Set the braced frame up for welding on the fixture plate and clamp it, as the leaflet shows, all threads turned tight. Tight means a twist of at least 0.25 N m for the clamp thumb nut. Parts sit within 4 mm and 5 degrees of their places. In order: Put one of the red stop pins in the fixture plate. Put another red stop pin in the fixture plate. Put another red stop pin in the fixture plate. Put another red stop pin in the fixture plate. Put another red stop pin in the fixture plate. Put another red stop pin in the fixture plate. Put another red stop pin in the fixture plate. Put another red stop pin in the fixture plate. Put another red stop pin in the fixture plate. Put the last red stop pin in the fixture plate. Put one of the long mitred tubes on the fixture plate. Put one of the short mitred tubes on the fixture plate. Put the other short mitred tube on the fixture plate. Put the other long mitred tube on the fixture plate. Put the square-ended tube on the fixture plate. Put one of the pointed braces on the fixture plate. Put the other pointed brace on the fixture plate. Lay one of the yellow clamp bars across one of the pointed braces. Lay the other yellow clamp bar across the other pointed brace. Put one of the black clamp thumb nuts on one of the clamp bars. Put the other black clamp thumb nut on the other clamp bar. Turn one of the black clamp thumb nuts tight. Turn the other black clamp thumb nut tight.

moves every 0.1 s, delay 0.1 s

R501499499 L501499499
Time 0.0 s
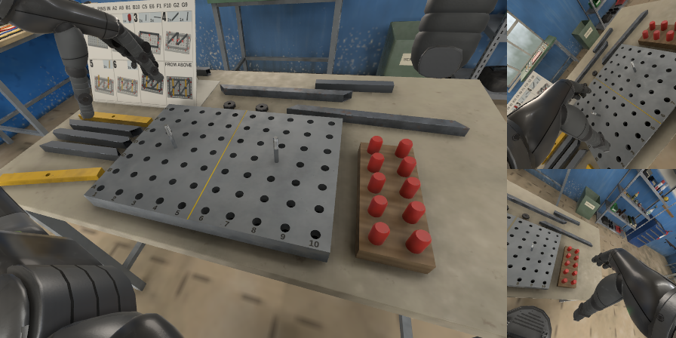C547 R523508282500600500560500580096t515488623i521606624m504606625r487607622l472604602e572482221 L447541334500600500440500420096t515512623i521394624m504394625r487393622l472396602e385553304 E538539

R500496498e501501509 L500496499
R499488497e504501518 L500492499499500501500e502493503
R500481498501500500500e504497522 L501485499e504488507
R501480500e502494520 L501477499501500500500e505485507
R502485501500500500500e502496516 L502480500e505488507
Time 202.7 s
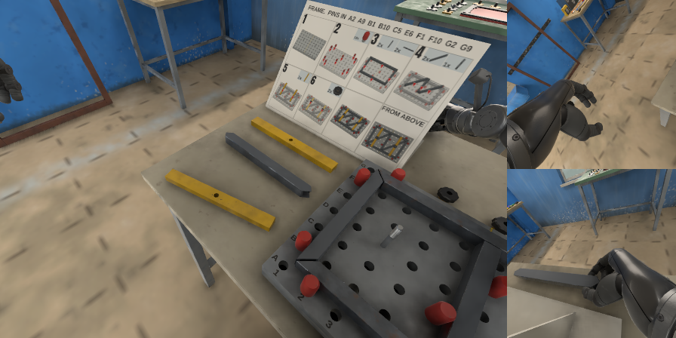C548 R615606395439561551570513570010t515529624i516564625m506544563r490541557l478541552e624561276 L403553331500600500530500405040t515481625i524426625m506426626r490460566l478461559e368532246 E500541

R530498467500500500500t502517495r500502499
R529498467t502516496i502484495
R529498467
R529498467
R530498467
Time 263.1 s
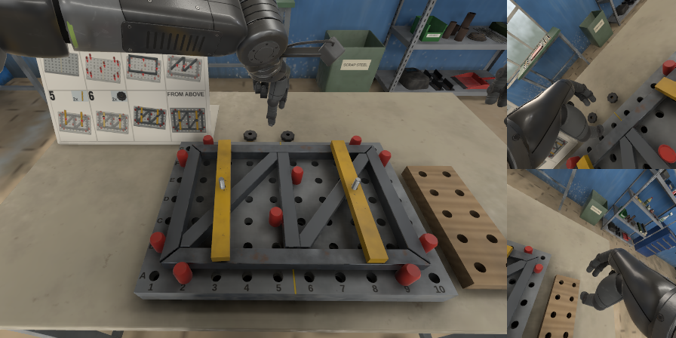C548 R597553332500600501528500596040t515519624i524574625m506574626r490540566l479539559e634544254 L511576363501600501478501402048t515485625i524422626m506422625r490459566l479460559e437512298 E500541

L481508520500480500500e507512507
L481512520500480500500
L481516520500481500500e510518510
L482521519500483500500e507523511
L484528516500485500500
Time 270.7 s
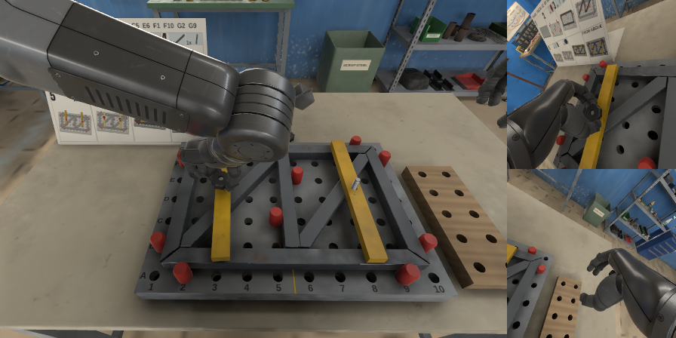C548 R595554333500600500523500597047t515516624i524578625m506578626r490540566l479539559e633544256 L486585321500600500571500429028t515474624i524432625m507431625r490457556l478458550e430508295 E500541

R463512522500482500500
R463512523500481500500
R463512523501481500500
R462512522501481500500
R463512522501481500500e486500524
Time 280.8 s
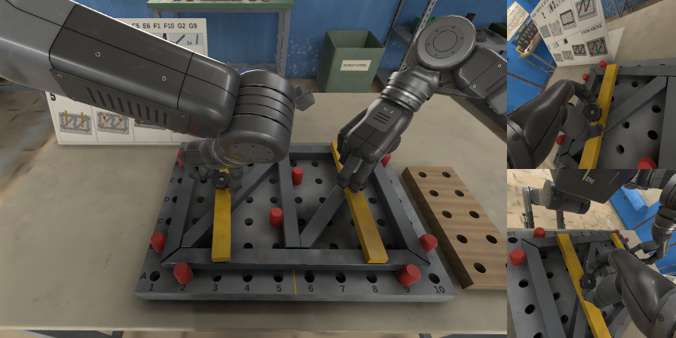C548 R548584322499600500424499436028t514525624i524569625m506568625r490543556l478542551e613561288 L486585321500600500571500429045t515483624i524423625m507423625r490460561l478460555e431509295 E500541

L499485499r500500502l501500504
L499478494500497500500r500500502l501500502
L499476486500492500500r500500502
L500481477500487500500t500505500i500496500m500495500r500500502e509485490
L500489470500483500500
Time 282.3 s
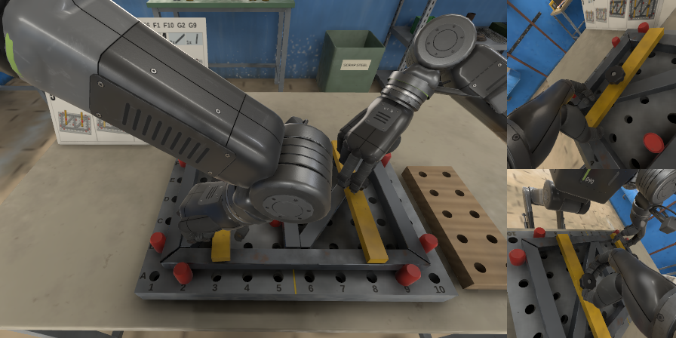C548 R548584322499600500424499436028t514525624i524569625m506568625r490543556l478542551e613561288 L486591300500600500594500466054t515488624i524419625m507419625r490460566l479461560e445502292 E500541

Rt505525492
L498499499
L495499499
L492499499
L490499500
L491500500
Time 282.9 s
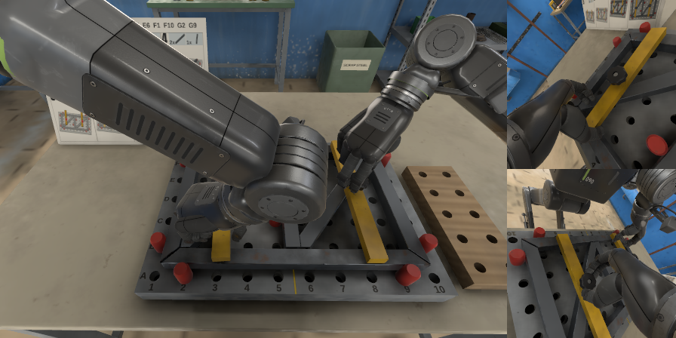C548 R548584322499600500424499436028t515525624i524569625m506568625r490543556l478542551e613561288 L485591300500600500594500466054t515488624i524419625m507419625r490460566l479461560e443502292 E500541

L494500499
hold
L498499499t500496500
hold
Lt499495500
L498499499t499494500
L496499499
L495499499t499493500
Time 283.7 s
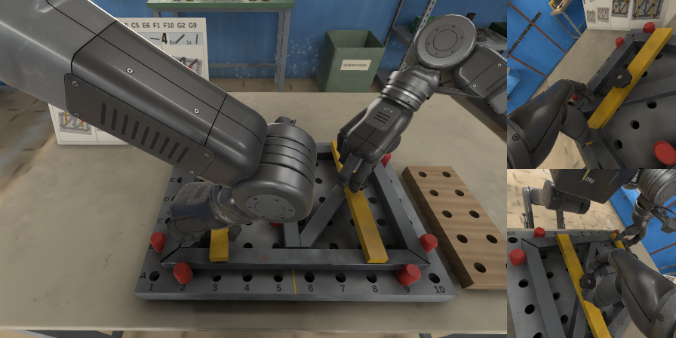C548 R548584322499600500424499436028t515525624i524569625m506568625r490543556l478542551e613561288 L483591300500600500594500466057t516491624i524419625m507419625r490460566l479461560e441502291 E500541

L494499499
L495499499t499493500
Lt499492500
hold
Lt500493499
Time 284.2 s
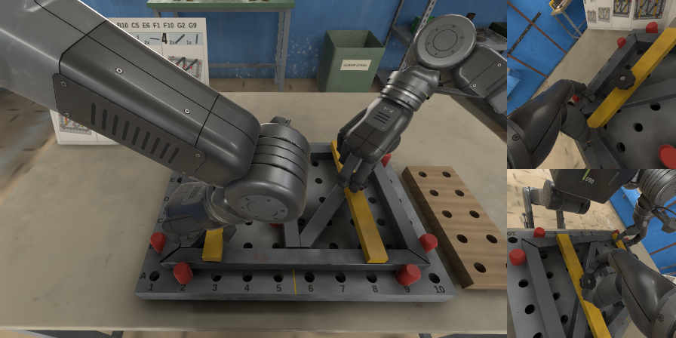C548 R548584322499600500424499436028t515525624i524569625m506568625r490543556l478542551e613561288 L481591300500600500594500466055t515489625i524419625m507419625r490460566l479461560e440502291 E500541

hold
L500499499t500493499
L505499499
L511499499t500493500
L514499499
L513499499t500502500
L509499499t500505500
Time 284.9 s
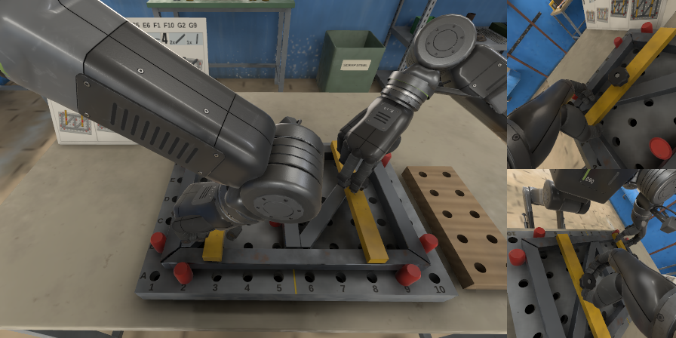C548 R548584322499600500424499436028t515525624i524569625m506568625r490543556l478542551e613561288 L485591300500600500594500466048t515482624i524419625m507419625r490460566l479461560e444502292 E500541

L505499499t500506500
L500498499
L497495499
L496487499
Rt503525492m500490497 L497479501500501500500
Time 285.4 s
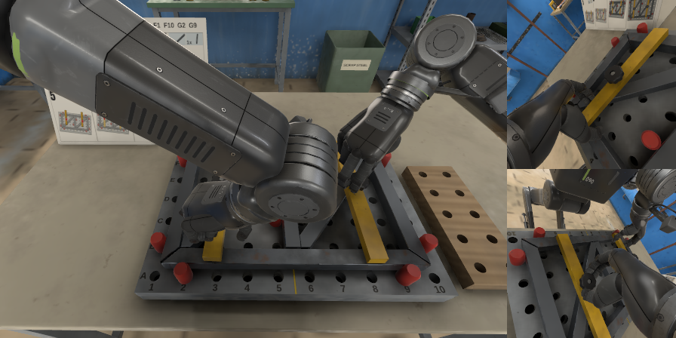C548 R548584322499600500424499436028t515525624i524569625m506568625r490543556l478542551e613561288 L487590300500600500594500466054t515487624i524418625m507419625r490460566l479461560e445502292 E500541

L498471507500505500500
L499467515500509500500t500496500i500503500m500503500
L498474523500514500500t500495500i500505500m500505500
L498486529501517500500i500505500
L497496531501518500500t500497500i500502500m500501500
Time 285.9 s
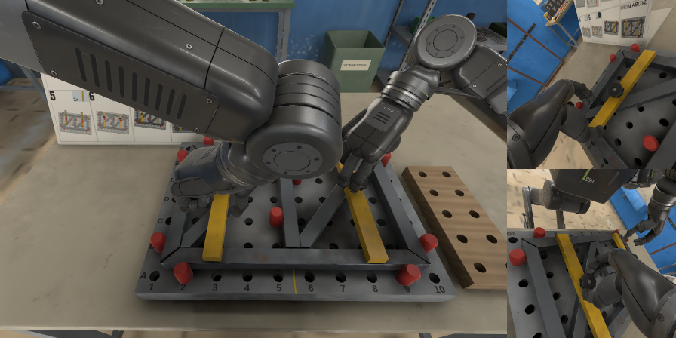C548 R548584322499600500423499436028t515525624i524569625m506568625r490543556l478542551e613561288 L487577306500600500589500455049t515485624i524421625m507421625r490460566l479461560e438498288 E500541

L497500530501518500500t501489499i499505500m500504499r500500498l500499498
L498506527500516500500t500499500i500501500m500501500r500500501l500499500e489508505
L498512522500513500500t501493499i499505499m500505499r500500499l500500499
L499518513501508500500t500501501i500502500m500501501r500500501l500501501
L499520504t500497501i500504501m500504501
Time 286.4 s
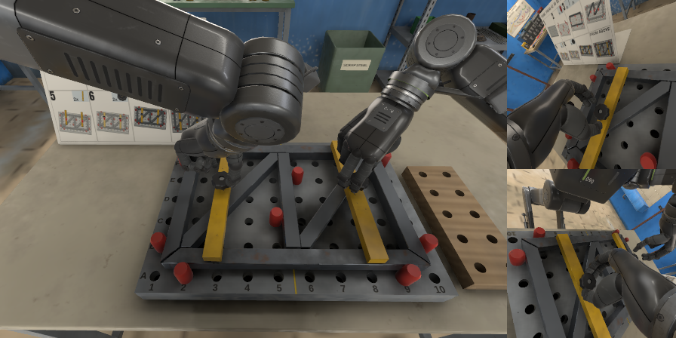C548 R548584322499600500423499436028t515525624i524569625m506568625r490543556l478542551e613561288 L486579320500600499573500432037t515478624i524426625m507425625r490460565l479460559e432502290 E500541

L499513499t500498501i500503501m500504501l500500501
L499505498t500501500i500505500m500505500
Lt500494499i500503499m500502499
Lt501486496i500506498m499505498r500500498l500500498
Lt502478494i499509498m499508497r500500497l501500497
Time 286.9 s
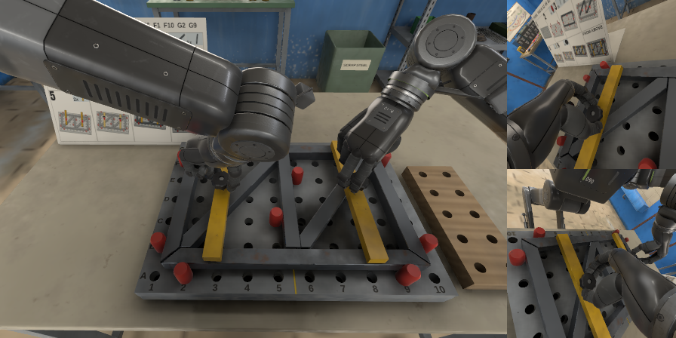C548 R548584322499600500423499436028t515525624i524569625m506568625r490543556l478542551e613561288 L486585321500600500571501430032t515478625i524431626m507430625r490460566l479461560e433505293 E500541

Lt502476493i499510497m499509497
R499500499500501499500t502522493i499489497m500491497 L498499500500501500500t502476493i498511497m500510497r500500497l501499497
R499500499500508499500t502518495i499491498m500493498 L498499500500508500500t502477493r500500497
R499500499500519500500t502515496i499492498m500495499 L498499500500518500500t502478493m500508497l500500498
R499500499500534500500t502513497i499493498m500496499e523497476 L498499500500534500500t501479494i499509498r500500497l500500498e470502494
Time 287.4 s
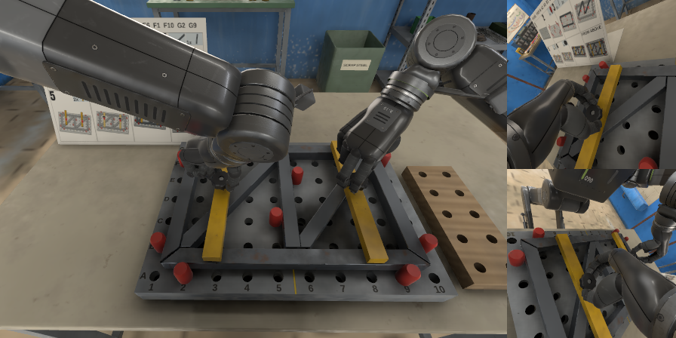C548 R548584322500600500421500439028t514525624i524569625m506568625r490543556l478542551e613561287 L486585321500600500568500427028t515475624i523432625m506431625r490460561l479460556e432505293 E500541

R499500499500547500500t502512497i499494498 L499499500500547499500m500507498l500500498
R499500499500553499500t503511498i499494499m500496499 L499499499500553499500t501480495i499508498r500499497l500499498e447512488
R499500499500555500500t503513497 L499499499500555500500t501481495m500506498l500499498
R499499499500554500500t503515497i498493499m500495499 L499499500500554500500t500482495e447522485
R499500499501552500500i498493498 L499499500500552499500t500483496i499508498m501505498r499499499l500499499e453522484
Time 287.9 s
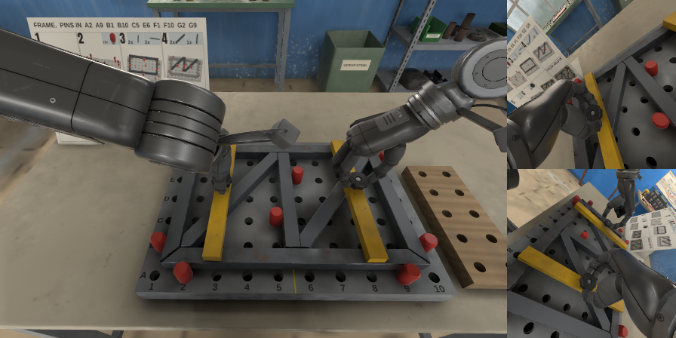C548 R548584322501600499401501512029t514524624i525569625m506569626r490543556l478542551e626559273 L486585321499600499498499400029t516475624i523432625m506431625r491459558l479459552e411510288 E500541

R499500499501548500500 L499499500501549499500t500484496i499507498l500499499e464516484
R499499499501543501500t503514497 L499499500501545499500r499499499
R499499500500541501500 L499499500500542499500i499508498m500506498r500499499
R499500500500539500500 L499499500500539499500t500482495m500507498e486519499
R499500500500537499500 L499499500500537499500i499509498
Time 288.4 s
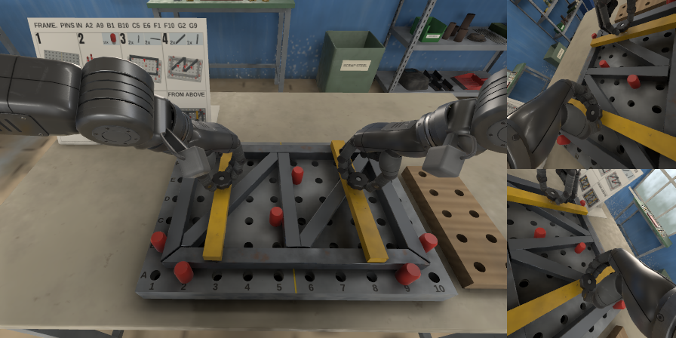C548 R548584322500600500441500580029t514524624i524569625m506569626r490543556l478542551e630555266 L486585322499600500425499434029t516475624i523431625m506431625r490458556l478458551e394519282 E500541

R499499500500538499500 L499499500500538500500r500499500
R499500500500541500500t504513497i499494499m500496499 L499499500500541500500
R499500500500545500500e474493537 L500499500500545500500e509528519
R498500500500548500500e467484541 L500499500500549499500
R498500500499552499500e464466540 L500499500500552500500
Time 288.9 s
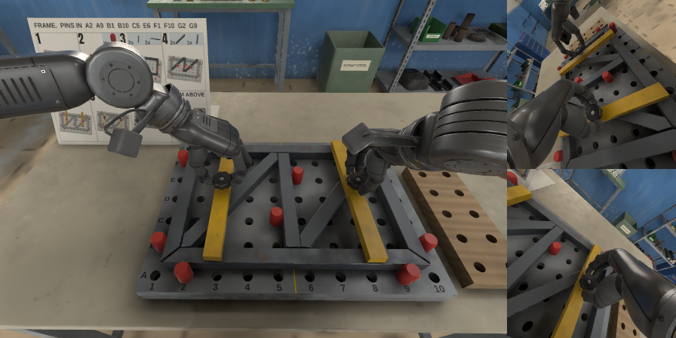C548 R548585322499600500506500600029t514524624i524569625m506568626r490543556l478542551e622554278 L486585322499600500400499497029t516475624i524431625m506431625r490457556l478458551e393532288 E500541

R498500500499554499500e460454535 L500499500500554500500
R499499500499555499500e457449528 L500499500500555500500
R499499500499555499500e458449520 L500499499500555500500e545507525
R499500500499554499500e458451513 L500499499501555500500
R499499499499550499500e464455506 L500499499501550501500
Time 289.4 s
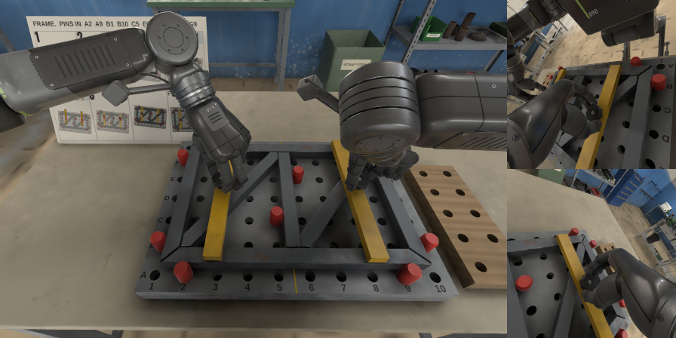C548 R548584321499600500584501555029t513524624i524569625m506569626r490543556l478542551e604532293 L486585321501600500438501578029t515475624i524431625m506431625r490457556l478458551e410540300 E500541

R500499499500543499500t505512498i499495499m500496499e469464502 L500499499501543501500t500485496i499508498m500506498
R500499500500530500500t502505499i500498499m500498499e477475500 L500499499501530502500t500494498i500503499m500503499
R500499500500517500500t499500500i500501500m500501500 L500499499501517502500t500501500i500499500m500499500
R500499500499508500500t500499500m500501500e494494500 L500499499501507501500t500501500
Rt500498500i500502500m500502500 Lt500501500i500498500m500498500
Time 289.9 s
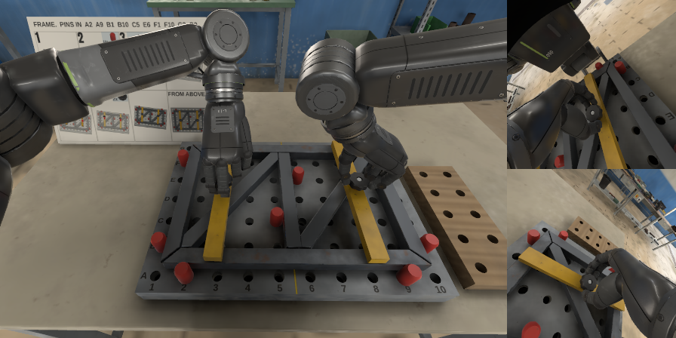C548 R548584321500600501600500494031t513524624i524569625m506569626r490543556l478542551e591517294 L486585321500600500497500600031t515476624i524431625m506430625r490457556l478458551e425540306 E500541

R499499499t501498500i500503500m500503500 Lt500502500i500498500m500497500
Rt501497500i500504500m500504500 L499499499500500501500t500503500i500497500m500497500
Ri500502500m500504500r500499501l500499501 Lt500502500
Rt501498500m500502500r500500503 Lt500502500r500502503l501502502
Rr500498506l501498505 Lr500503504l501503503
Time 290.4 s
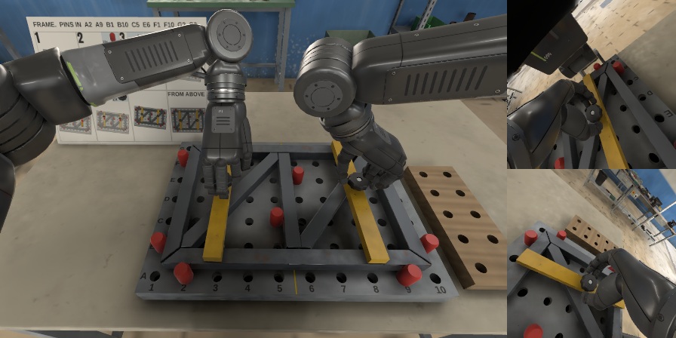C548 R548585321500600500600500492039t513520624i524573625m506574626r490543556l478542551e590516293 L486585321500600500499500600038t516479624i524427625m506426625r490457556l478458551e426540306 E500541

Rt501500500i500501500r500499504l500499503 Lr500502507l500501504
Rt501500500r500497504l501499506 Lt499500500l500501503
Rm501499499r500498503 L500500499r500500504
Rr500499503l501499504 Lr500500502l500500502
Rr500500502 Lr500500502l500500502
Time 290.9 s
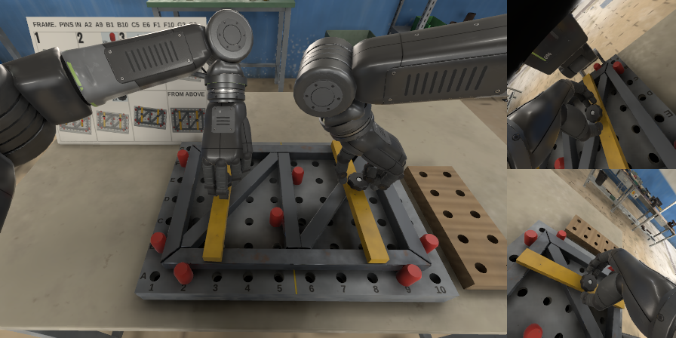C548 R548585321500600499600500492040t514519624i524574625m506574626r490540563l479540558e590516293 L486585321500600500499500600039t515480624i524427625m506426625r490460563l478461556e426540306 E500541

Lr500500502
Rr500501501 Ll501500502
R500499499500495500500e499494497 L500499499500495500500
R499499499500483500500e498482490 L500499499500483500500l500500502
R499498499501469500500e502475483 L499499499500469500500l500500501
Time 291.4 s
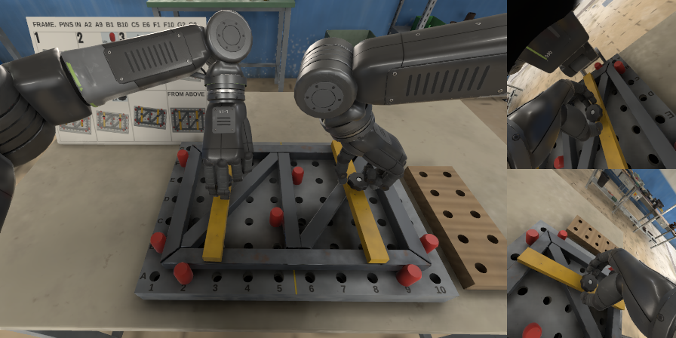C548 R548585321500600499600500497040t515519624i524574625m507574625r490540566l479539559e590515293 L486585321500600500494500600039t515480624i524427625m506426625r490460566l479461559e425540306 E500541

R499498499501455500500 L498498498501455499500
R500499498500447500500e529498480 L499498498501447499500e455497482
R500500498500445500500 L500499499500445499500
R500499499500445500500 L500499500500444499500e455491474
R500499499500445501500 L500499499500444499500
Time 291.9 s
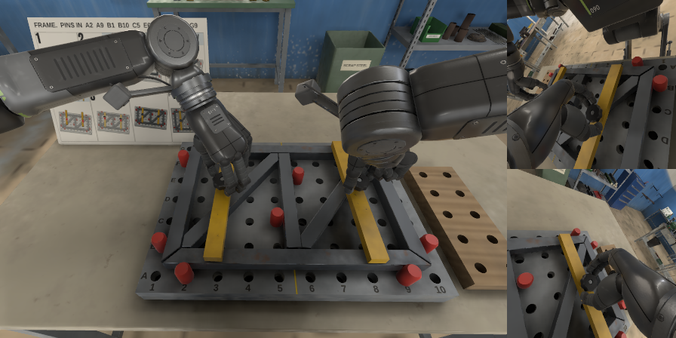C548 R548585321500600499569500572040t515519624i524574625m507574625r490540566l479539559e600510284 L486585321499600500422499563039t515480624i524426625m506426625r490460566l479461559e408539299 E500541

R501498499501445501500 L500498499500445499500e465480471
R501498499501449501500 L500498499500448499500
R501499499501452500500 L500498499501452499500e486465475
R500500500500456500500 L500499499501456499500
R501499500500461501500 L500498499501461499500
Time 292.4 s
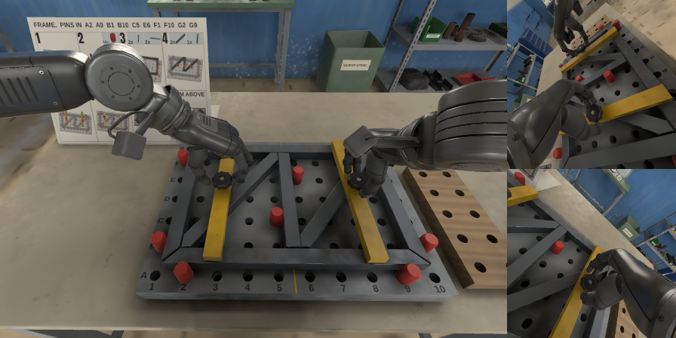C548 R548585321501600500485500599040t515519624i524574625m507574625r490540566l479539559e623524268 L486585322499600500403500477039t515480624i524426625m506426625r490460566l479461559e393528286 E500541

R500499500500464501500 L500499499500463499500
R500499500500464501500 L500499498500464500500
R500499500500464501500e506510494 L500499498500464500500e513483500
R500499500500464501500 L500498499500463500500e512496508
R500499499500461500500 L499499500500460500500
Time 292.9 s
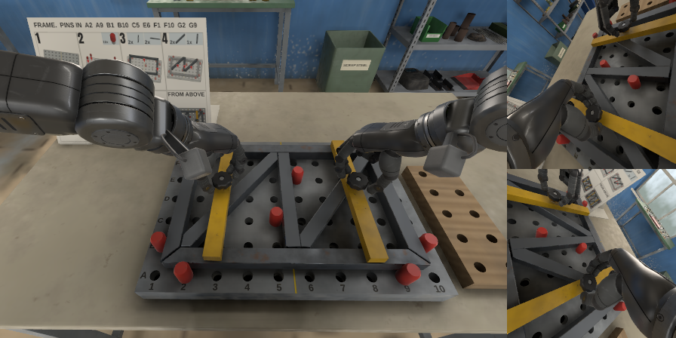C548 R548585322500600499429500570040t515519624i524574625m507574625r490540566l479539559e629533261 L486585321500600500436500423039t515480624i524426625m506426625r490460566l479461559e397513281 E500541

R499499499501458500500 L499499500500458500500
R500499499501454500500 L500499500500454500500
R500500499500450500500 L500499499500449500500e550479514
R499500500500445500500 L500499499500445500500
R499499500500443500500 L500499499500444500500e559484511
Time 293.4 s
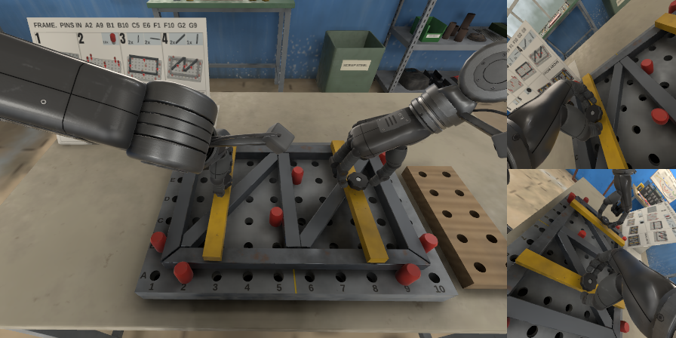C548 R548585322500600499400500499040t515519624i524574625m507574625r490540566l479539559e627537268 L486585322500600500510500401039t515480624i524426625m506426625r490460566l479461559e412507287 E500541

R499499499500443500500 L499500499500443500500
R499498499500444500500e467500539 L498499499500443501500
R498499498500443500500e465498536 L499499498499443501500
R498499499501444500500 L499499498499444500500
R499499499501446499500t500504500i499497500m500497500e466498528 L500499498499446500500t500497500i500503500m500503500
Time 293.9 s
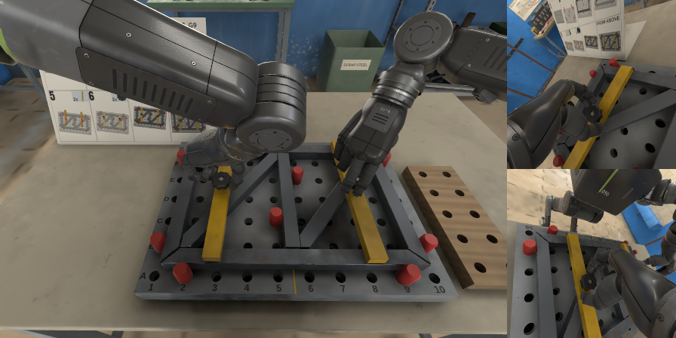C548 R548585321499600500447499415040t515519624i524574625m507574625r490540566l479539559e612537287 L485585322500600501589500455039t515480624i524426625m506426625r490460566l479461559e437503292 E500541

R499499499500455499500t500505500i499496500m500496500 L499500498500454500500t500495500i500504500m500505500
R499499499500465498500i500496500m500496500e478491513 L500499498500465500500i500504500e513506504
R500499499501481499500t500504500i500496500m500496500 L499499499500482500500t500496500i500504500m500504500
R500498499501496499500t500502500i500499500m500499500e495491501 L499499499500497500500t501491498i499503499m500504498r500500499
R500499499500510499500t501516496i499493499m499493498r500500498l500500499 L499499499500510500500t503478494i498509497m499510496r500500497l500500498
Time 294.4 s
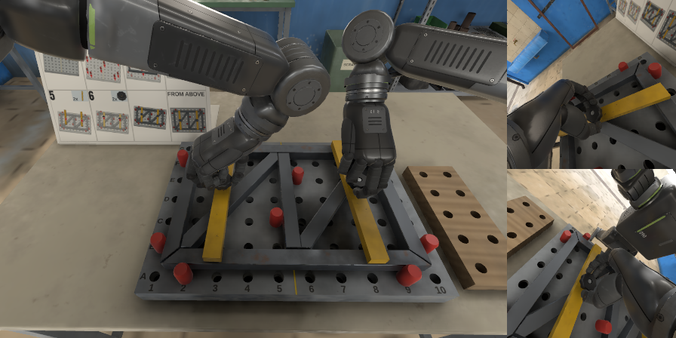C548 R548585321499600500504500400032t515523625i524570625m507570625r490540566l479539559e600535296 L486585321500600500599500513031t514477624i524431625m506430625r490460566l479461559e447507295 E500541

R500499499500522499500t503529490i498488496m499488495r500500497l500500497e510496492 L500499499500522500500t504469489i498514496m499514494l501500497
R500499499500538500500t504530489i498486496m499486494 L499499499500538500500t503471490i498513496m500513495r500500497
R499499498500549500500t504528491m500486495r500500497l501501497 L499499499500549500500i499514496m500514495r500500497l501499497
R499499498500556500500t504525492r500500497l501501498 L498499499500555500500t502473491m500513496r500500497e470491492
R499498499500557500500t504524492i499488497m500488496l501501498 L498499499500556500500t501475492i499513497m500512496r500500497l500500498
